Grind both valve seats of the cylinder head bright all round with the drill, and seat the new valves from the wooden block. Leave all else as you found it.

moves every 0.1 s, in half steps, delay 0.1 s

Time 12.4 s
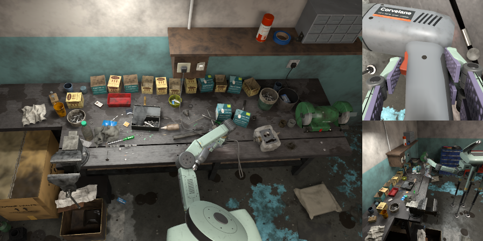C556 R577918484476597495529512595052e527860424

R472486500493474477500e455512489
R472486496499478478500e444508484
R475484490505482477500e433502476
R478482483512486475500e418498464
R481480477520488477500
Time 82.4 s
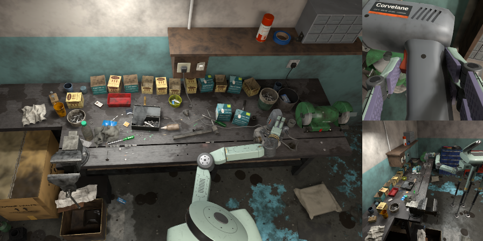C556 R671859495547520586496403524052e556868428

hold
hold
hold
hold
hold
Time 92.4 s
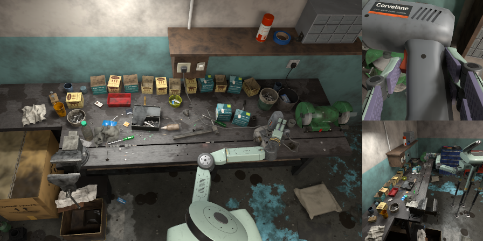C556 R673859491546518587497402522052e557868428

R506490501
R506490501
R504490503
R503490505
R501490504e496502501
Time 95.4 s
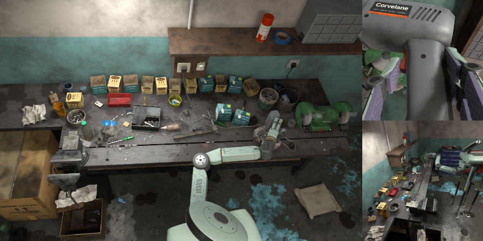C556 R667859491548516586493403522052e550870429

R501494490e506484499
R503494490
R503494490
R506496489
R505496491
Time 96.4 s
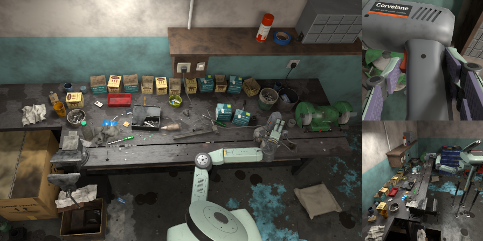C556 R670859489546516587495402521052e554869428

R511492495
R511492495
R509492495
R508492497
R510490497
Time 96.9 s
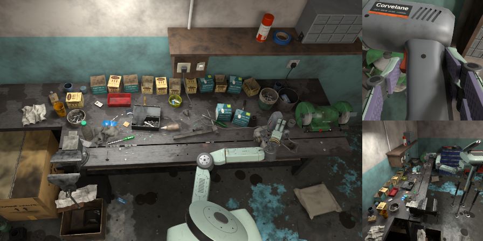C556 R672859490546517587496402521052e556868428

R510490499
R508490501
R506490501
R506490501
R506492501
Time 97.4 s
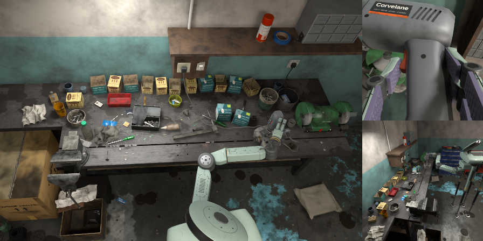C556 R673859492546518587497402522052e558868428

R504490503
R501490504
R499490506
R499492506
R497490506
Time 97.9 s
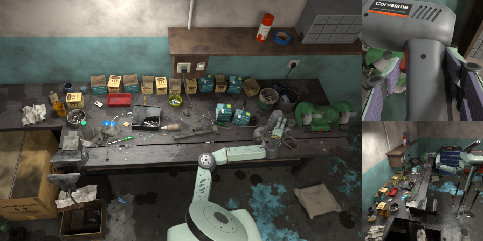C556 R673859493546520587497403524052e558868428

R495490505
R493490505
R493492505
R493492503e492498501
R492492503
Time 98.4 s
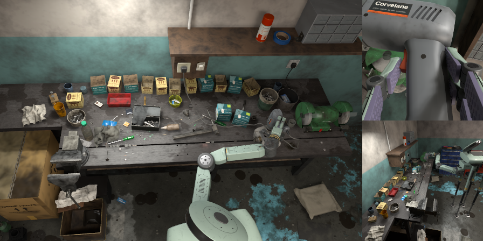C556 R672859495547520586496403524052e557868428

R490492503
R488490502
R490492501
R490492501
R490492499
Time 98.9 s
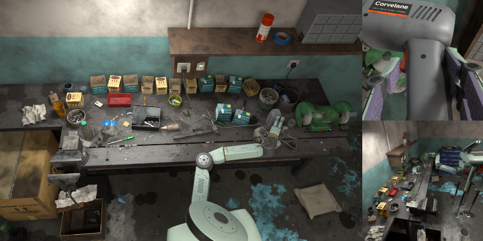C556 R670859495547520586495403525052e555868428

R488492498
R488494496
R490494497
hold
R494494499
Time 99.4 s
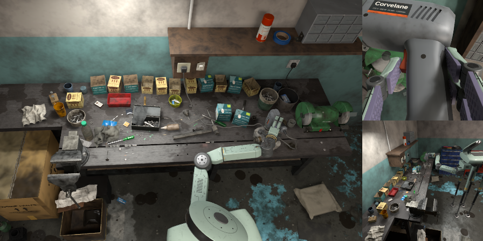C556 R668858494548518586494403524052e552869428

R496494499
hold
hold
hold
hold
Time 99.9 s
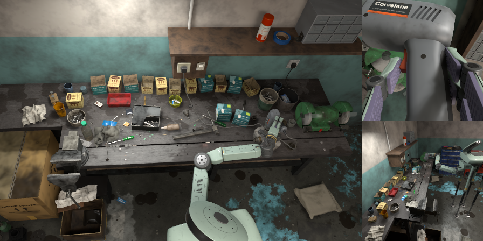C556 R668858494548518586494403524052e552869428

R494494497
R493494495
R491494493
R491494493
R493494491
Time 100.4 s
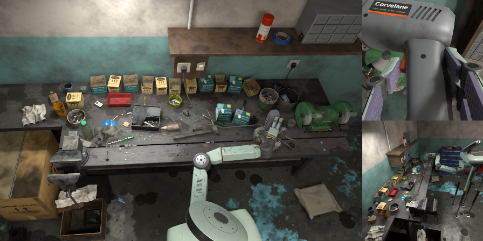C556 R667858493548517586493403523052e551869428

R495496491
R497496490
R497496490
R497494490
R499494490
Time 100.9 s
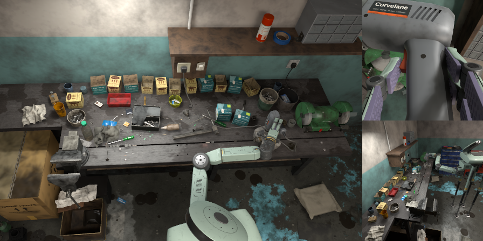C556 R667859491548516586493403522052e550870429

R501494490
R504496488
R503496490
R503496490
R505496491
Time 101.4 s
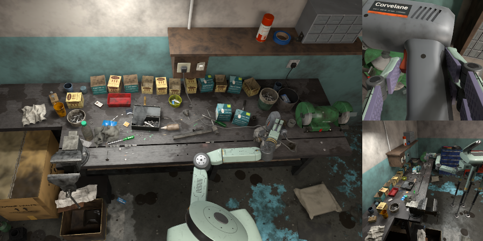C556 R668859490547515587494402521052e552870428

R507496491
R509496493
R508498497e510488497
R508500499
R510500499
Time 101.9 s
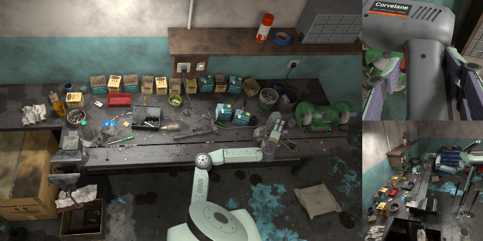C556 R670860490546516587495402521052e554869428

R510498497
R509492495
R505490495
R505488495
hold
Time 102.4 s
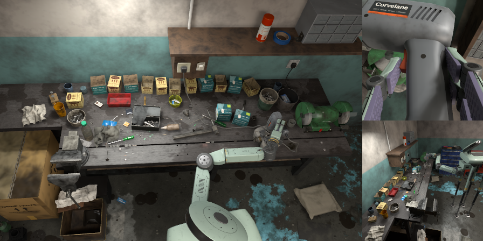C556 R672861491546518587496402522052e555869428

hold
hold
hold
hold
hold
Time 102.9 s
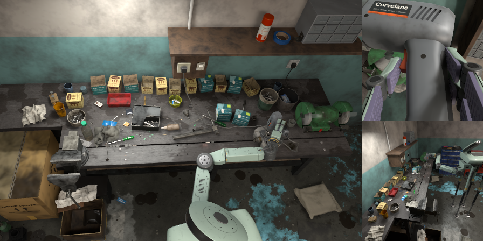C556 R672861491546518587496402522052e556869428

hold
hold
hold
hold
hold
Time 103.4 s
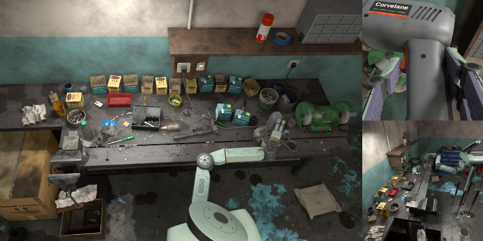C556 R672861491546518587497402522052e556869428

hold
hold
hold
hold
hold
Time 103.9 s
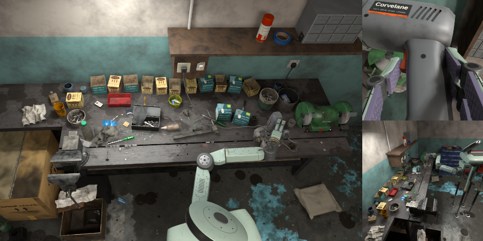C556 R672861491546518587496402522052e556869428

R503486494
R507482495
R509480495
R509484495
R506486499
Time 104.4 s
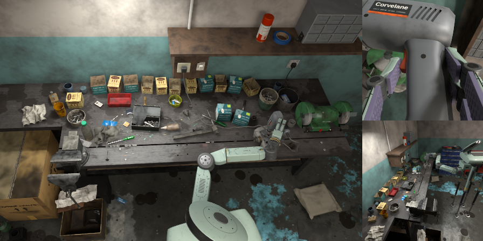C556 R673859491546518587497402522052e557868428

R506490503
R503492505
R501492504
R499490504
R499490504
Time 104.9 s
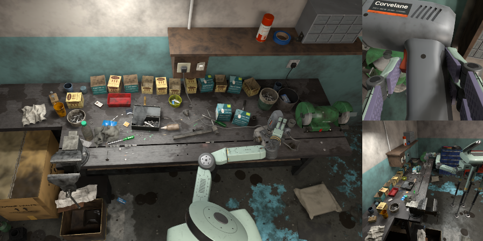C556 R673859493546519587497403523052e558868427

R497490506
R497490506
R493490505
R493492505
R491492505
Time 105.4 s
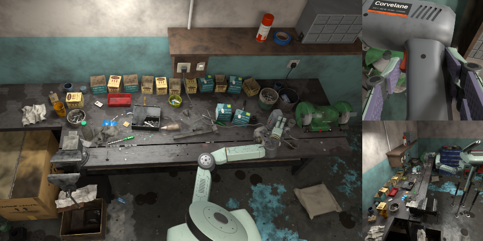C556 R672858494546519586496403524052e557868428

R491492505
R490492503
R490492503
R490492501
R490492501
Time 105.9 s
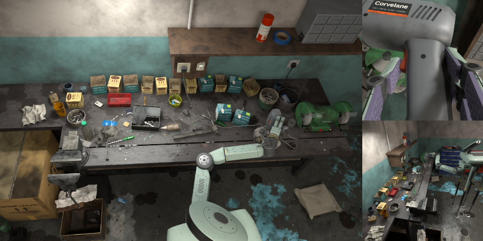C556 R670858495547520586495403525052e555869428

R490492499
R490492499
R490494497
R488494496e490494501
R491494495
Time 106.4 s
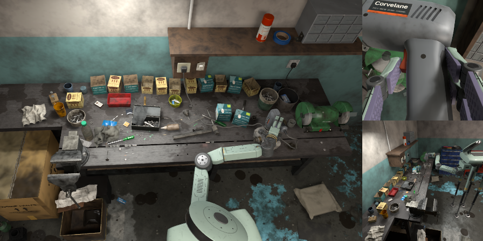C556 R669859494547519586494403525052e553869428

R491492495
R491496493
R491496493
R493496493
R495494491
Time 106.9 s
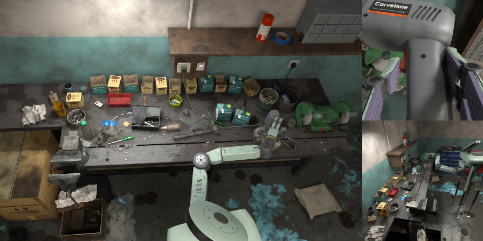C556 R667859493548517586493403523052e551870428

R495494489
R495494489
R497494490
R499494490
R502496488
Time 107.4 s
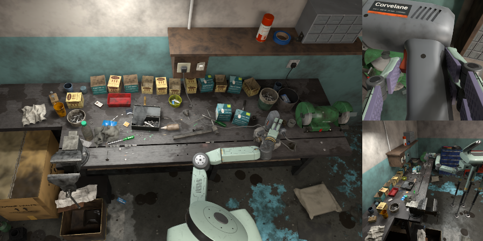C556 R667859491548516586493403522052e550870428

R502496488
R501496490
R503494490
R505494491
R508494489
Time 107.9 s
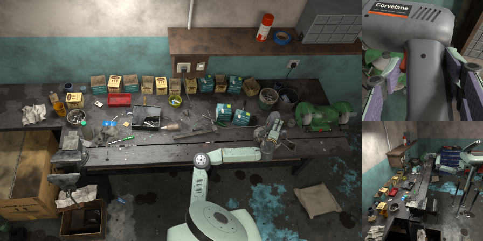C556 R668859489547516587494402521052e552870428

R507494491
R509494491
R509494493
R509494493
R509492493
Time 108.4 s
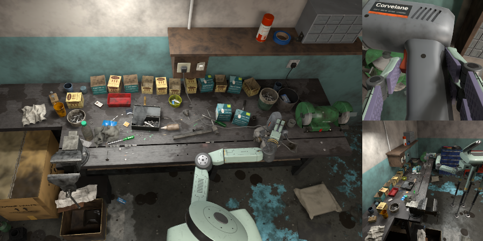C556 R670859489546516587495402520052e554869428

R509492495
R511492495e512488498
R510492497
R510492497
R508492499
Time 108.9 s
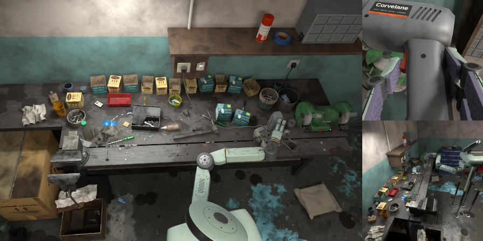C556 R672859490546517587496402521052e556868428

R508492499
R508492501
R506490501
R506490503
R504490503
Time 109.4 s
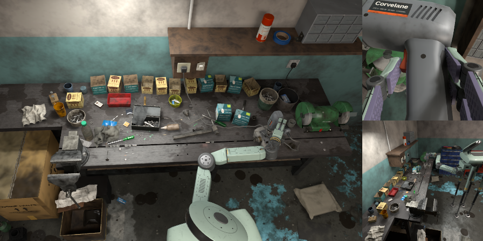C556 R673859492546518587497403522052e557868428

R501490504
R499490504
R497490506
R497492506
R495492505
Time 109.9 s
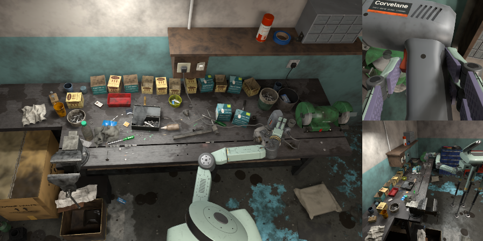C556 R673859493546519587497403524052e558868428

R495492505
R493490505
R493490505
R491492505
R489492505
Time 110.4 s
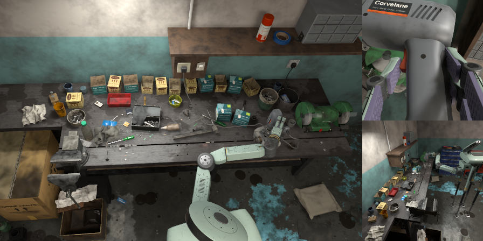C556 R672859494547520586496403524052e556868428

R490492503
R490492501
R490492499
R490492499
R488492498
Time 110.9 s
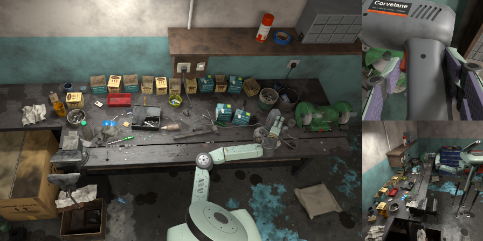C556 R670858495547519586495403524052e554868428

R488494498
R488494496
R491494495
R491494495
R491494493
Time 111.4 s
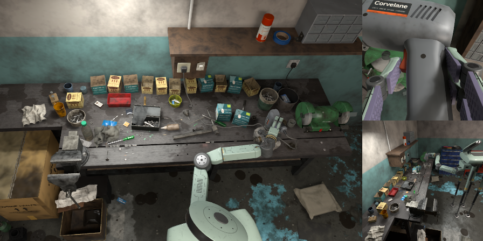C556 R668858494548518586493403524052e552870428

R491494493
R493496491e494490499
R493496491
R495496491
R495496491
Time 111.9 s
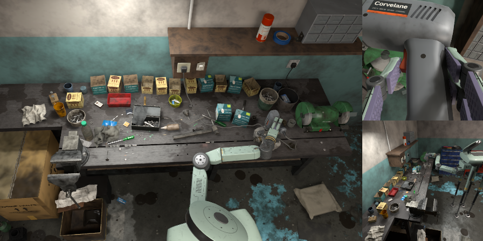C556 R667858492548516586493403522052e550870428

R497496493
hold
hold
hold
hold
